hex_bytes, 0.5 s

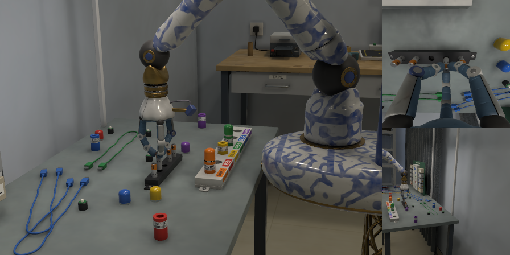R -93 417 1230, 0 100 1, -72 1 -70, 8, tips 0 -12 146, 10 6 146, -11 7 146. Base. Camera 489, -1 28 96, 100 2 0

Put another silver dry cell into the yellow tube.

8AE46450A800800800FFF8008008007F380180080E7F57F1800800800
